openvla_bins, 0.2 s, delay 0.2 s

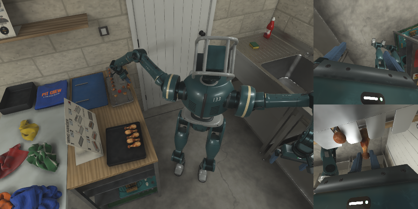R -243 -205 1589, 44 51 74, -32 -68 66, 23. L 592 272 831, 6 68 73, -95 -19 25, 110. Base. Camera 1998, -6 -68 -73

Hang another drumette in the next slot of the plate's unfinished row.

127 128 128 128 128 128 51 128 128 128 128 128 128 255 128 128 128
